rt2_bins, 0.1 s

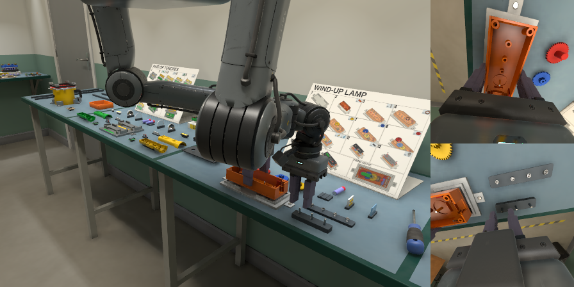R 275 -189 854, 0 0 -100, 0 -100 0, 26. L 311 -22 847, 0 1 -100, 100 0 0, 65. Base. Camera -362 -514 1245, 67 66 -34, 70 -71 0

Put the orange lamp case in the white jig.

0 128 128 128 128 128 128 185 128 128 128 128 128 128 109 128 128 128
